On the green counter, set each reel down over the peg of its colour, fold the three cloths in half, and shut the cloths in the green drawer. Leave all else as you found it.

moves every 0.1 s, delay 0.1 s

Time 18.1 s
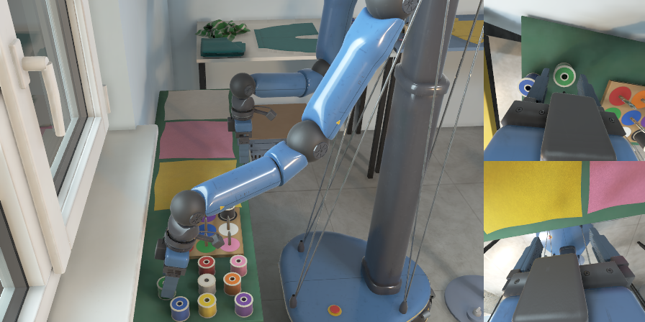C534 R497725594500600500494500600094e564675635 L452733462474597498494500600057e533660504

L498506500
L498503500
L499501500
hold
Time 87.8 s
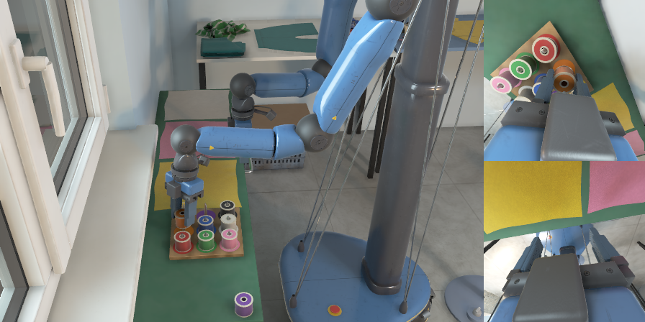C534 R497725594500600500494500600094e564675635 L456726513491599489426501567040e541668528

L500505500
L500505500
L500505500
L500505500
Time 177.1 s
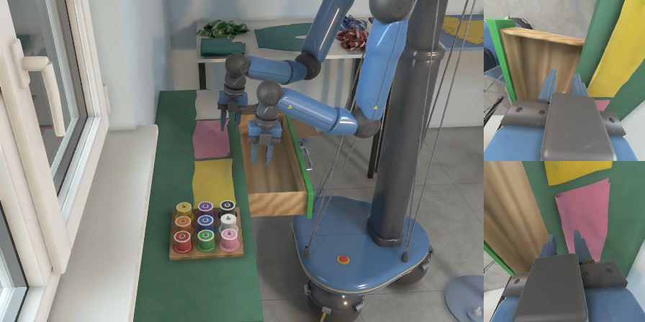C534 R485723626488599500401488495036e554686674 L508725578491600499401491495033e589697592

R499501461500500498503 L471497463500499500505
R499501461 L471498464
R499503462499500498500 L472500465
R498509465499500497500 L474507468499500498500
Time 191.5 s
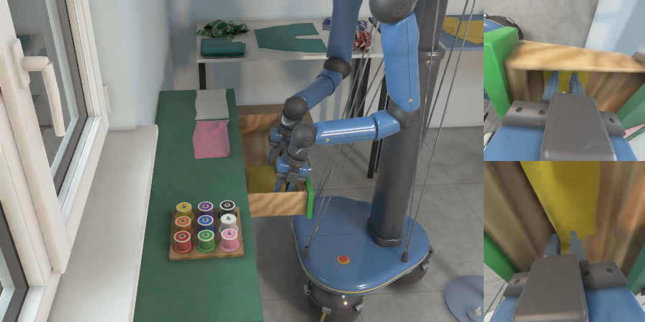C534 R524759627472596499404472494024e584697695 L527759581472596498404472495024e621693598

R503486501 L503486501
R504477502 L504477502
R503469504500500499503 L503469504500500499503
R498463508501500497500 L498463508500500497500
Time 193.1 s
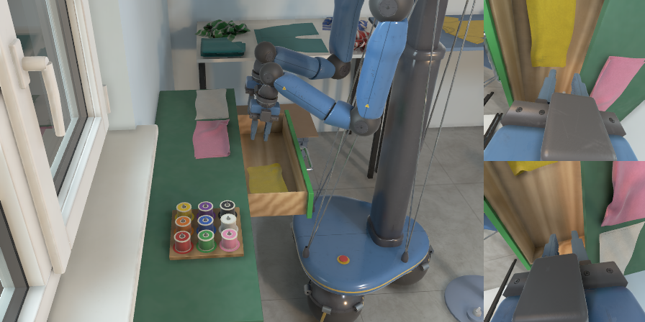C534 R507729671486599499401486494028e586697700 L509729625485599498401485494034e589697595

R483496543501500499507 L484495543501501499500
R483496543501500498500 L484496543501501498500
R483495543 L483495543501500498500
R483496543501501499500 L483495543501500498500
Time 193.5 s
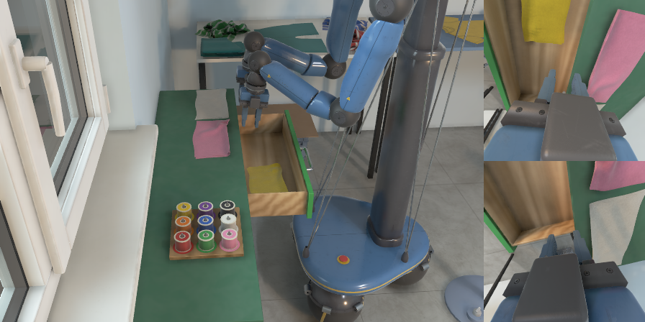C534 R499727691488599499401488494035e582697700 L502727644488599498401487495034e576694604

R483496543501500498500 L483495543501500498504
R483495542500500498500 L483496543
R482496541500500498503 L483496542500500499500
R479500540501500498500 L480500540501500498500
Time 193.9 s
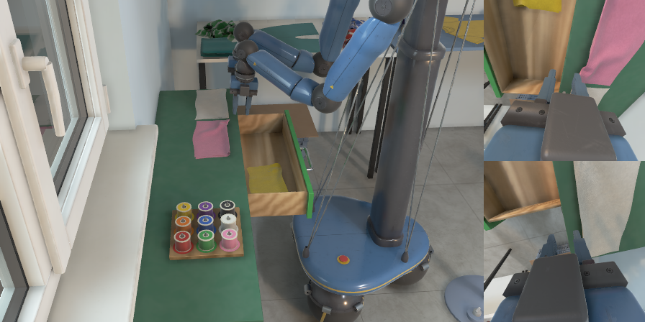C534 R491725712491600499401491494035e570695703 L493725666491600498401491494038e560686620

R476505537501500497500 L477504536501500497500
R473509533501500497500 L475508533501500497500
R473511530501500497500 L475511530501500497500
R481514521 L482514521
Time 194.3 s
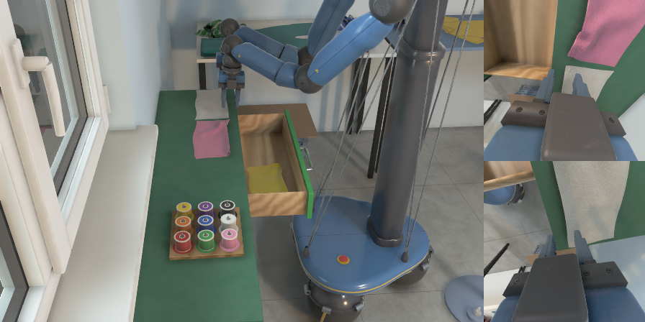C534 R479729727496600500400496494038e556691708 L483729681496600499400496494038e547673631

R490516512 L490516512
R497513504 L496514504501500500500
R499509500 L499510500
R500505499
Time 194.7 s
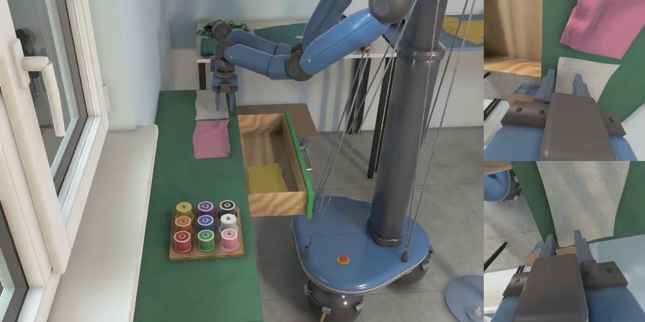C534 R476734730497600500400497494038e554690710 L480734684497600499400497494038e544669634

L500502500
hold
hold
hold
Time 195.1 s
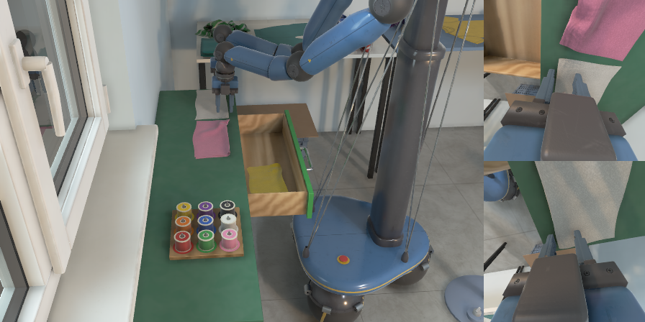C534 R476735730496600500400496494038e555690710 L480735684496600500400496494038e544669634

hold
R501501500 L500501500
R501503500 L500504500
R501504500 L500507500
R501503500 L500508500
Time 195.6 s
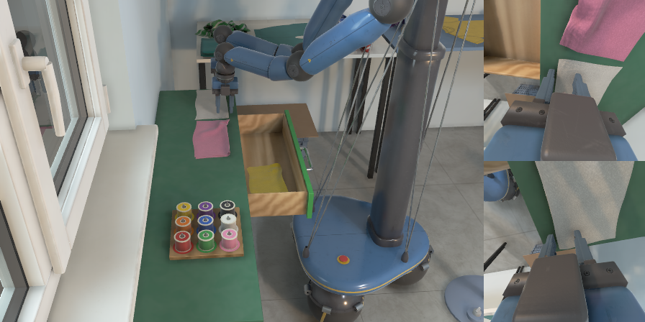C534 R477736730496600500400496494038e555690710 L480737684496600500400496494038e544669634

R501503500 L500507500
R501503500 L500507499
R500502500 L500507499
hold
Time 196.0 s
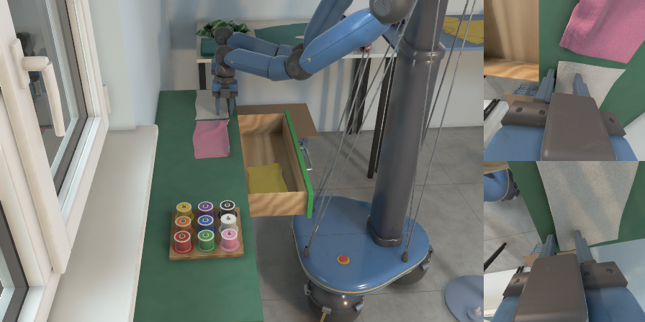C534 R477737730496600500400496494038e555690709 L480739684496600500400496494038e543668635

L500505499
R499502500
L501504499
R500501500
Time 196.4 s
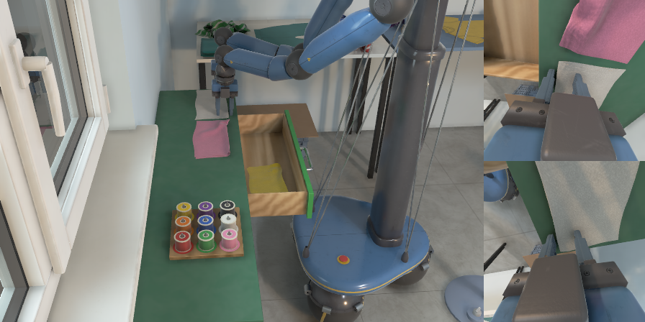C534 R477738730496600500400496494038e556690709 L480739684497600500400497494038e543668635

R499501500
R499502500
hold
hold
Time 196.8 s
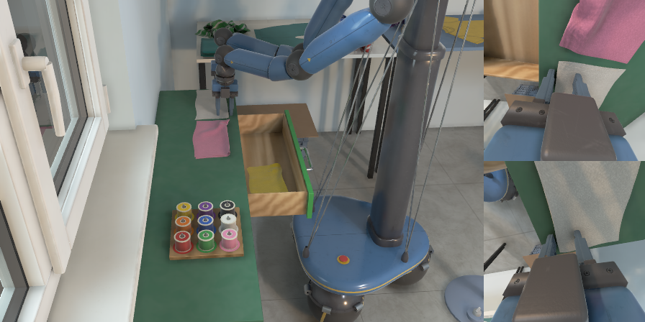C534 R477738730496600500400496494038e555690709 L480739684496600500400496494038e543668635

hold
R500501500
R500502500
hold
R500503500
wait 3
R500502500500500499496 L500504500499500500496
hold
R500503500 L500504499500500500500
hold
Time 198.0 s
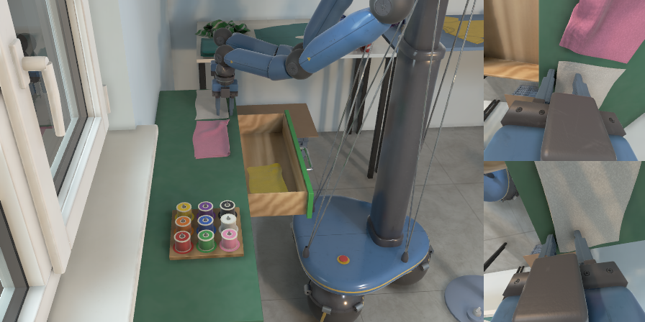C534 R477739730497600500400497494038e555690709 L480739684496600499400496494038e543667635

R500503500500500500493 L500504499500500500493
L499504499
R500503500500500499497 L500505499500500500497
R499503500 L499505499
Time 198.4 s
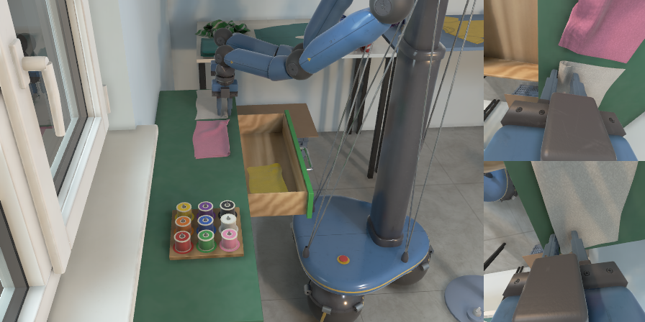C534 R476739730496600500400496494028e555690709 L480739684496600500400496494028e543668635

R498503500500500499495 L499504499500500499495
R497503500 L498504499
R497503500500500500496 L497504499500500500495
R497503500 L496504499
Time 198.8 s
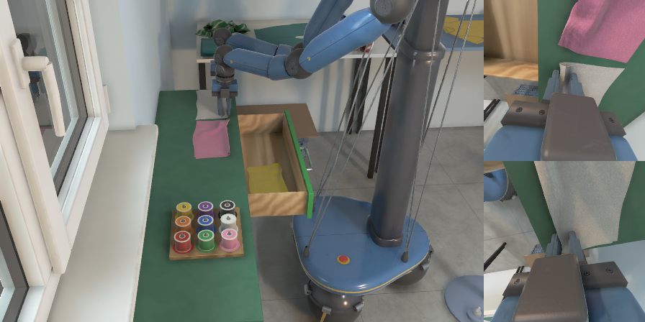C534 R476738730497600501400497494021e554690710 L479739684496600500400496494022e543667635

R497503500500500500495 L496504498499500500495
R496503500 L496504498
R496503500499500500496 L496504498500500500495
R496503500 L496504498
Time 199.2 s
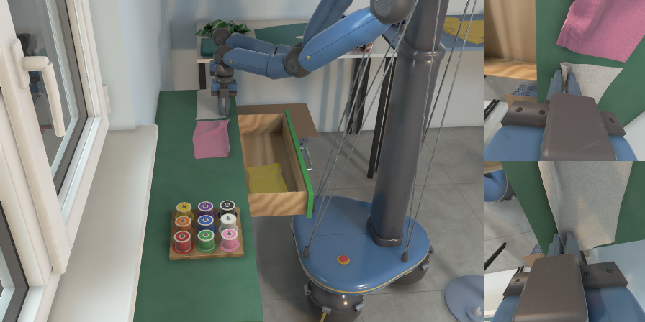C534 R476738730496600501400496495013e554690710 L479739684496600499400496494014e542666636

R496503500500500500497 L496505498500500500497
R495503500 L495504498
R495502501 L497505497499500499500
R496502501 L498504497499500499495
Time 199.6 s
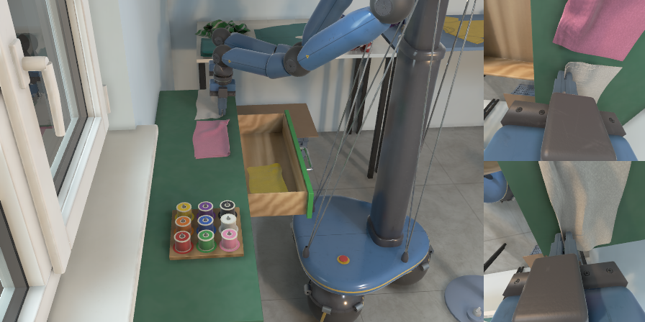C534 R475738730497600500400497495008e553689710 L477738685496600500400496494003e541665636

R496502501 L497504497
R496502500
R496502500 L496503497
hold
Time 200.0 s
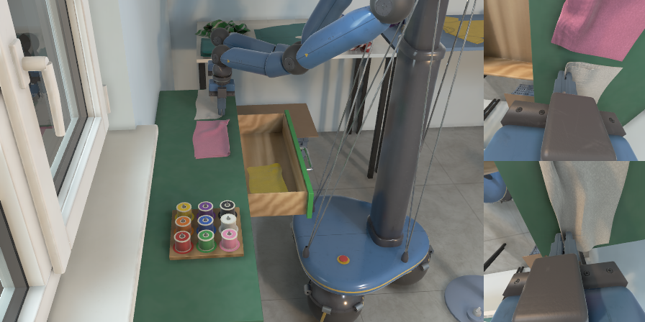C534 R474738730497600500400497495008e552689710 L477738684497600500400497495002e540664636

L498504498
R498503501
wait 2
R498501501 L498503498
R498499501500499500500 L498501497
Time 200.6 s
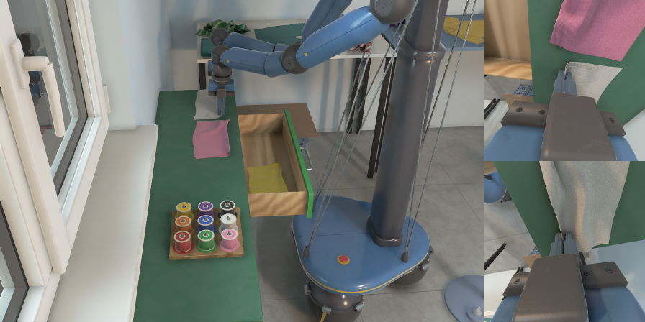C534 R474738730497600500400497495008e552689710 L476738684497600500400497495002e540663636

R498497501 L498498497499499501500
R499493501500500501500 L499494498
R500490501500500502495 L500491499500500501500
R501489500 L501489499500500502500
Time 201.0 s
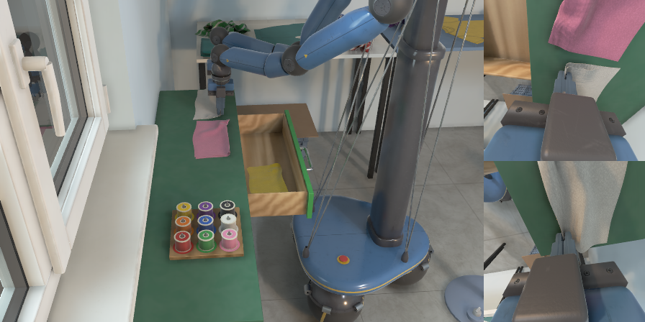C534 R473737730496600500400496494005e552689710 L476737684496600499400496494002e540665636

R500489500500500501500 L501489499
R500490500500500501500 L500490499499500501500
R500491501500500501500 L500492499
R500493501500500501500 L500494500
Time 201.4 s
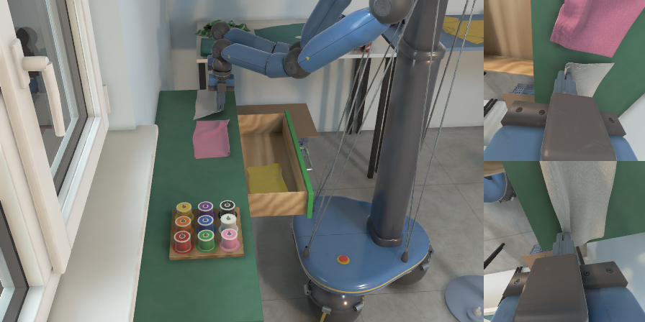C534 R473732730494600499400494494002e552689710 L476732684494600499400494494002e542667635

R500495500 L500495500500500501500
R500497500
L501499499
hold
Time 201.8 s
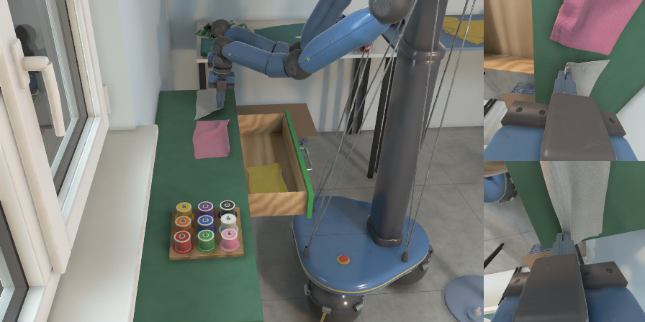C534 R473730730493600499400493494002e552689710 L476730684493600499400493494002e543668635

hold
hold
R500496500500500501500 L500496499
R501491500500500502500 L500491499500500502500
R501486501501501503500 L500485499500500503500
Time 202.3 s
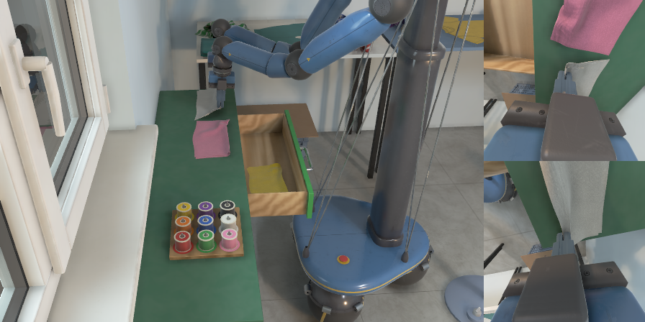C534 R473729730493600499400493494002e553689710 L476729684492600499400492494002e543668634

R501481501501501505500 L501480500499501504500
R503476501500500506500 L502476500499501505500
R505474501500500507500 L504474500499500507500
R506473501500500509500 L506473500499500509500
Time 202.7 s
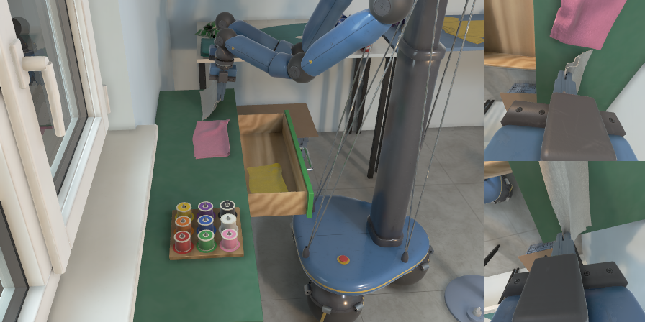C534 R474721730486599500401486494002e554690710 L476721684486599499401486495002e546671634

R508474500499500510500 L508474499499500510500
R511477498499500510500 L511478498499500509500
R514482497500501508500 L514482495499499508500
R518488493500501505500 L518489492499500505500
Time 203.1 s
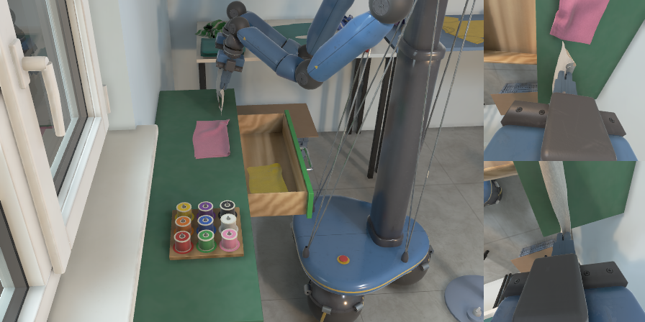C534 R478709729471596499405471495002e563693709 L480709683471596498404471495002e554677632

R521494490500500503500 L521495489499500502500
R523497488 L523497487500500502500
R524498487500500501500 L524498486
R522499485500500501500 L521500484499500501500
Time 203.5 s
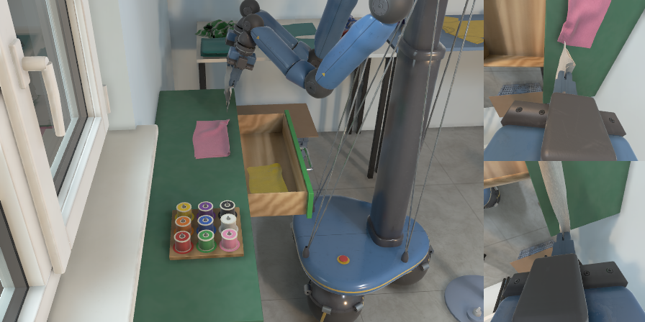C534 R486707726467594499406467495002e570695706 L489707679467594499406467495002e560682628

R518501482500500501500 L516500481
R511502478 L511501477
R506502475 L506503474
R504503473 L504503472
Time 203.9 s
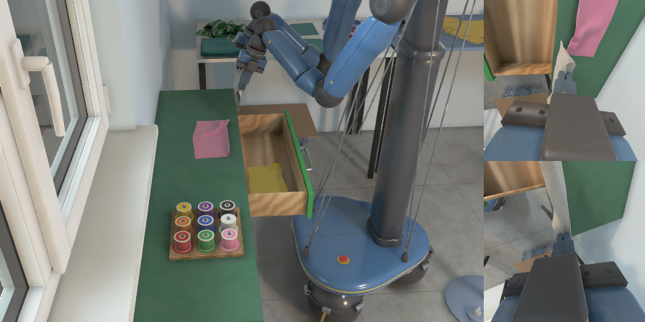C534 R494707716466594498406466495002e579696702 L497707670466594498406466495002e568688620

R504503472 L503503472
R504503472 L503503472
R503503472 L504503472
R503503472500500499500 L504503472500499499500
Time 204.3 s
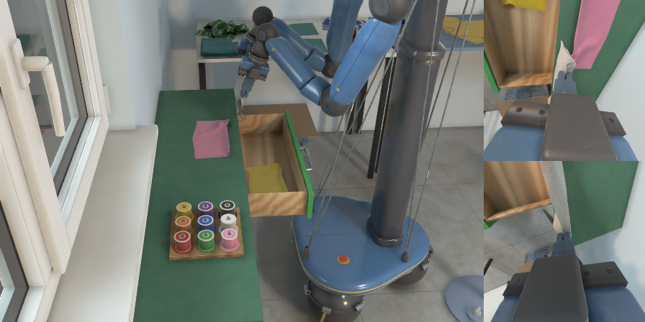C534 R496708704466594499406466495002e583697701 L498708658466594498406466495002e572692612

R503503472 L503503471
R503503472 L503503471
R504504473 L504503473
R503507478500501499500 L503507477499500499500
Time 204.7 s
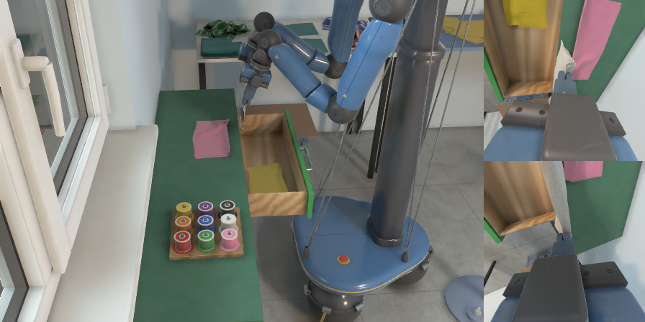C534 R497709693467594498406467494002e584697700 L499709647467594499406467494002e575694607

R502512483 L502512483499500498500
R501520491500500498500 L501519490499500498500
R501526497500500496500 L500525496500500497500
R500528499501500496500 L500527499500500497500
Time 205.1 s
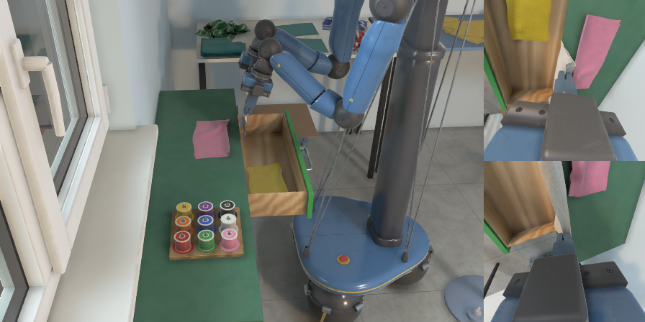C534 R498716685470595498405470495002e586697700 L501716639470595498405470495002e580695602

R500527500501500497500 L500527499500500497500
R500523501500500497500 L500524500500500497500
R500519501 L500518500500500498500
R500513501501501499500 L500512500500500499500
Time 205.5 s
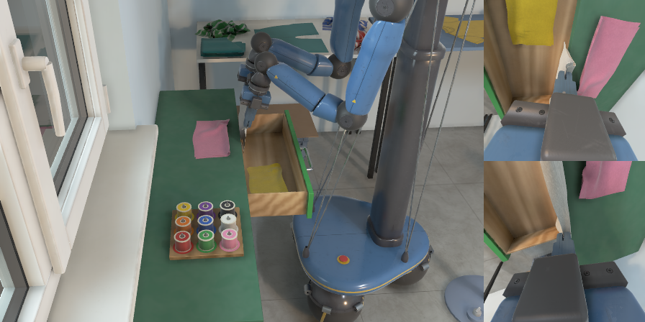C534 R498727685474597498403474494002e587697700 L500727639475597498403475495002e581695601

R500508501501501499500 L500507500500500499500
L500504500
hold
hold
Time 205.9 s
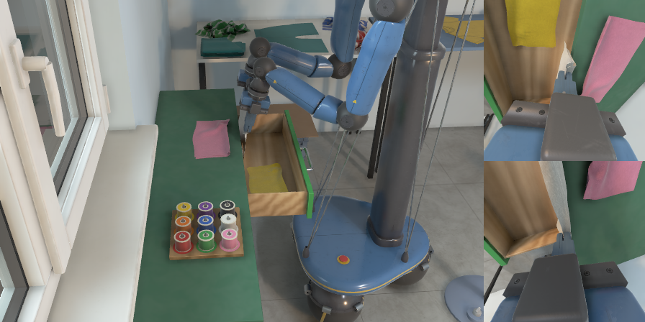C534 R498730685475597499403475495002e587697700 L500730639476597499403476495002e581695601

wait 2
R500503501 L500501501
R500506501 L499504501
R499510502 L499509501
R499513502 L499512501
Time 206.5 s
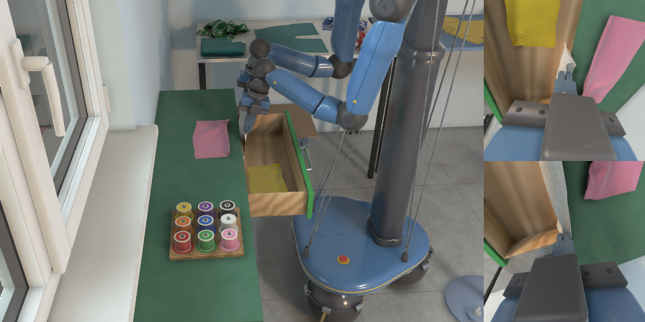C534 R498732685475597499403475495002e588697700 L500732639476597499403476495002e581696601

R500516502500499500500 L499515502
R500518502 L500517502
R503518502 L503517502500499501500
R506517501 L506516501
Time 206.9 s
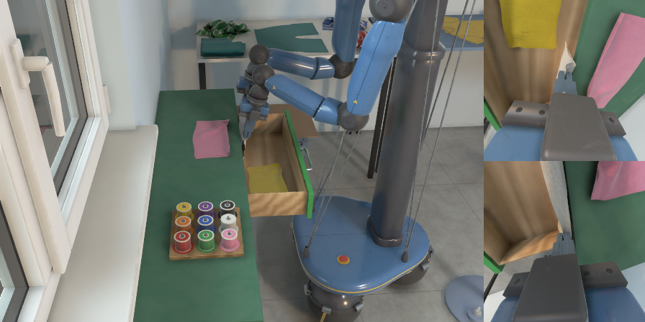C534 R498738685476597499403476494002e589697701 L500738639476597499403476495002e582696601

R508515501500500501500 L508515501499500502500
R511515501500500502500 L510514501
R513514501 L513514501500500501500
R514513501 L514513501
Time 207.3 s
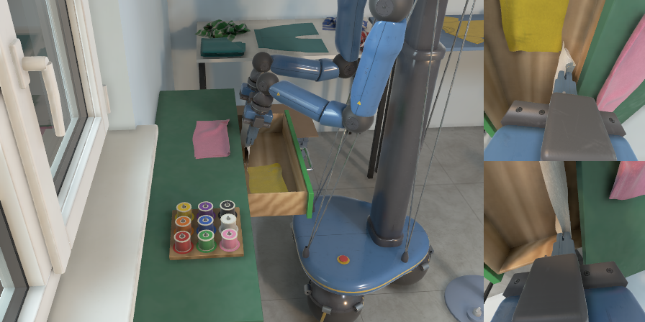C534 R501745686474597498404474494002e594697702 L503745640474597498404474495002e586696599

R514512501 L514512501500500501500
R514512501501500501500 L514512501
R514512501 L515512501
R514511501500501501500 L514511501500500501500
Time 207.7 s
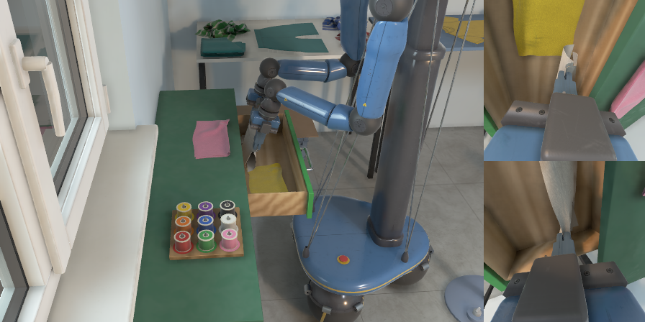C534 R508751686473596499404473494002e603696704 L510751640473596498404473494002e592697595

R515510502 L515511501
R516509502 L516510501
R516508501 L517508501
R516508501 L516507501
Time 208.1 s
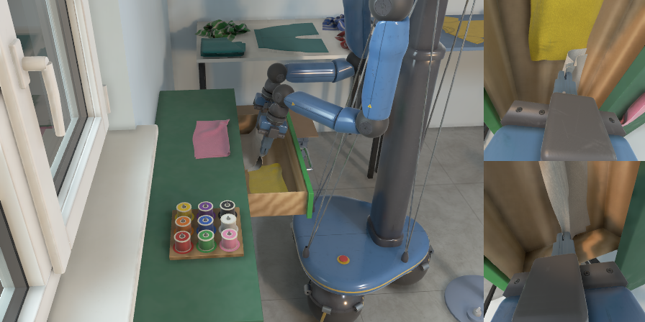C534 R514755686473596499404473495002e608695705 L516755640472596498404472494002e596697593

R514506501 L514506501
R511505501 L511505501
R507503501 L507503501
R505502501 L505502500
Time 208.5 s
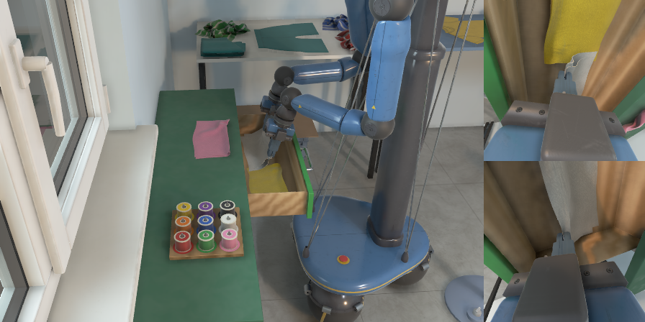C534 R520758687472596499404472495002e613693707 L522758641472596498404472494002e599697590

hold
hold
hold
R500500500500500500522 L500500500499500500522
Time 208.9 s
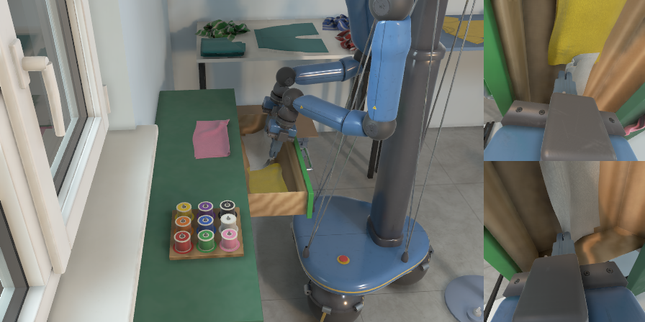C534 R521759687473596499404473495002e614693707 L523758641472596499404472494002e600697589

hold
hold
hold
hold
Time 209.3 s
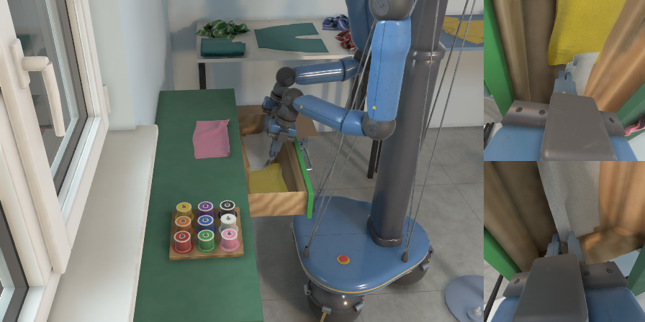C534 R521759687473596499404473495024e614693707 L523758641473596498404472495002e599697589

hold
hold
hold
hold
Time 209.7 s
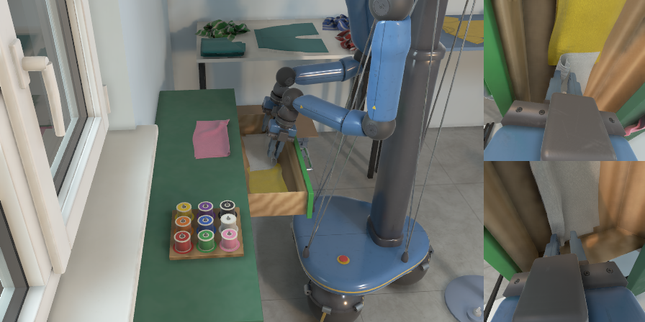C534 R521759687473596499404473495024e614693707 L523758641473596498404472495024e599697589

hold
hold
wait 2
R502494500 L501494500
R503486500 L503486500
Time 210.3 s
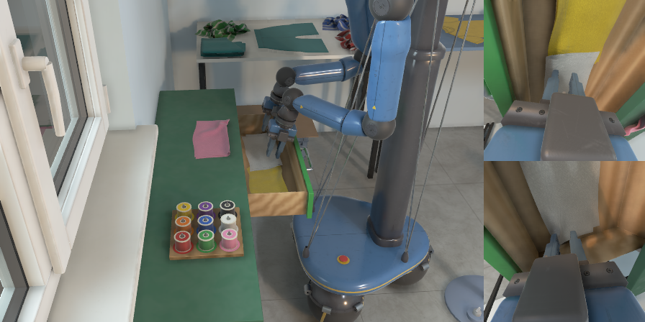C534 R521758687473596499404473495024e614693707 L524757641473596498404472495024e599697589

R504477500 L504477500
R503469500500500499503 L503469500500500499503
R498463498500500497500 L498463498500500497500
R491460496501500496505 L491460496500500496505
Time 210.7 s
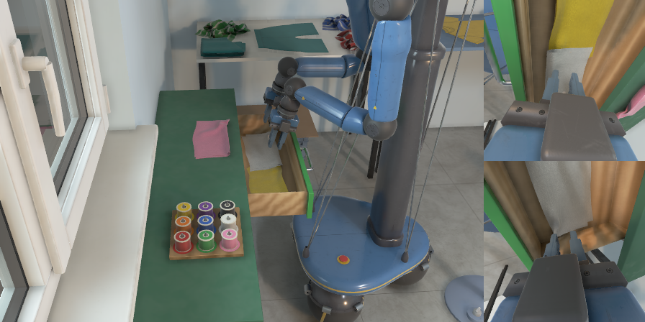C534 R522747687474596499404474495024e616692708 L525747641473596498404473495024e600697589

R483464493501500495500 L483464493501500495500
R477471488500500494503 L477471489500500494503
R470479483500500494500 L471479483500500495500
R466485479500500495503 L466485479500500495503
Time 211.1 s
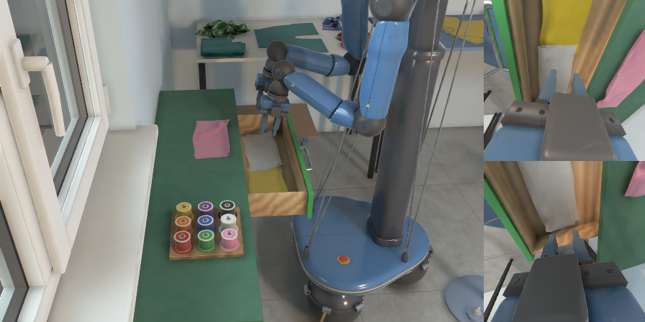C534 R512732682482598499402482494032e596697703 L515731636482598499402482495032e590697596

R464488477500500496500 L464488477500499495500
R464488477500500496503 L463488478500499496503
R464489477500500495500 L463490478500500496500
R464491478500500495500 L464492479500500496500
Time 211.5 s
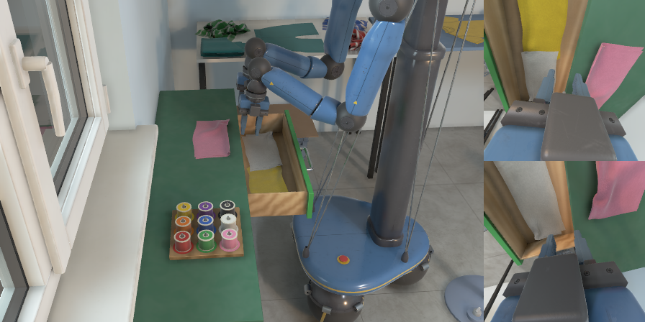C534 R498727673488599500401488494038e579696698 L501726627488599499401488494038e580695599

R464498482500500495500 L463498482500500496500
R466505486500500496500 L464505486500500495500
R475511491500500497500 L473510491
R485513495 L484513495499500499500
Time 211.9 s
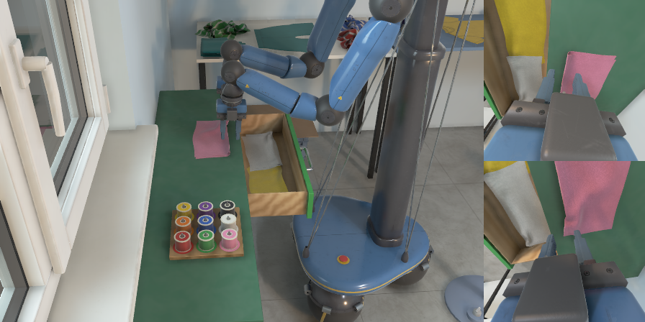C534 R483727665496600500400496494038e560692691 L485727619496600500400496494038e563691601

R494512498500500500500 L493512498
R499509500 L498509500500500500500
R501505500 L501505500
hold
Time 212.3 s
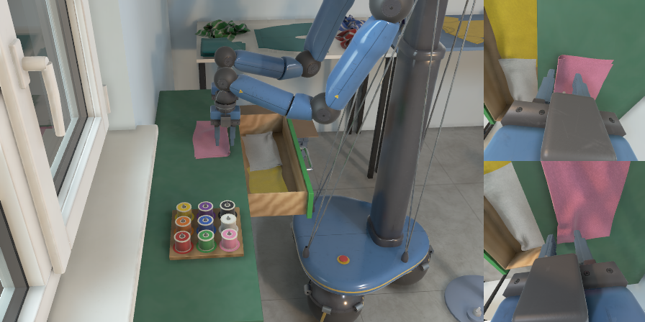C534 R480732664497600500400497494038e556690689 L482732619497600499400497494038e560689601

hold
hold
hold
R500502500 L500502500
R500506500 L499508500
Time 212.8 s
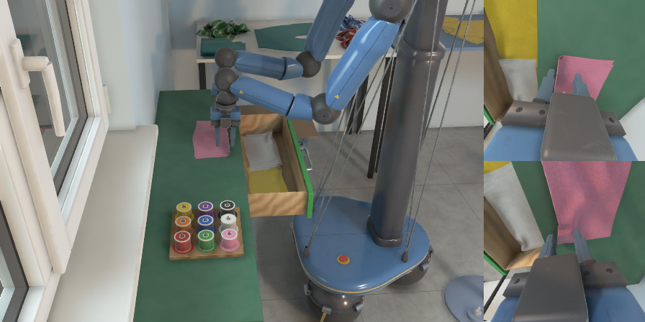C534 R480733664496600500400496494038e557690690 L482732619496600499400496494038e560690601

R500507500 L499511500
R500505500 L500511500
R500504500 L500511500
R501504500 L500510500
